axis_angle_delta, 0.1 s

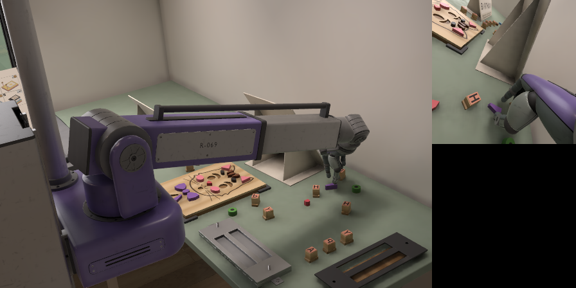R 750 216 43, 0 0 -100, 21 98 0, 10, tips 15 27 122, 15 68 123, 6 37 86, -8 32 78, -18 32 70. Base. Camera -182 -1002 883, 38 83 -42, 89 -45 -9

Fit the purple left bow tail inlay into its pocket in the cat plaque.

position: 0.0 0.0 -1.9; gripper: 1.1; thumb: 0.0 0.1 0.0; index: 0.0 0.0 0.0; middle: 0.0 0.0 0.0; ring: 0.0 0.0 -0.1; little: 0.0 0.0 0.0
base: 0.0 0.0 0.0
